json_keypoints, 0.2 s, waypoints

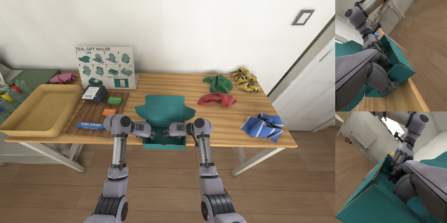R 588 -6 845, 18 41 -89, -2 91 42, 38, tips 17 24 122, 23 76 125, 5 77 126, -11 40 66, -27 37 60. L 578 115 860, 23 -8 -97, 4 100 -7, 32, tips 15 -24 124, 23 -72 125, 5 -71 125, -11 -40 63, -27 -38 57. Base. Head 0 52. Camera 236 0 1529, 62 0 -79, 0 -100 0
{"right": {"points": [565.7, -55.9, 952.3, 588.2, -33.0, 833.0, 587.2, 20.0, 857.3], "thumb": [16.6, 23.6, 121.5], "index": [23.2, 76.3, 125.0], "middle": [5.0, 77.4, 125.6], "ring": [-11.3, 39.9, 65.9], "little": [-27.0, 37.4, 59.5]}, "left": {"points": [550.1, 124.6, 976.7, 579.3, 141.3, 858.6, 577.1, 89.6, 862.2], "thumb": [14.9, -24.5, 123.7], "index": [22.7, -72.1, 125.0], "middle": [5.0, -70.6, 124.6], "ring": [-11.4, -40.5, 63.4], "little": [-27.1, -37.9, 57.3]}, "base": [0.0, 0.0, 0.000], "head": [-0.001, 0.907]}

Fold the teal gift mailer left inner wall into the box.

{"right": {"points": [561.0, -55.8, 942.1, 582.3, -41.0, 818.7, 581.3, 29.1, 851.1], "thumb": [18.6, 3.1, 124.4], "index": [22.8, 76.5, 125.0], "middle": [5.0, 77.3, 125.7], "ring": [-11.7, 40.4, 65.6], "little": [-27.5, 38.1, 59.0]}, "left": {"points": [543.7, 123.3, 970.3, 575.0, 134.7, 853.7, 573.4, 100.2, 855.1], "thumb": [15.5, -29.4, 123.2], "index": [22.7, -68.6, 124.5], "middle": [5.0, -68.2, 124.1], "ring": [-11.4, -40.5, 62.9], "little": [-27.0, -38.3, 58.1]}, "base": [0.3, -0.1, 0.000], "head": [0.007, 0.913]}
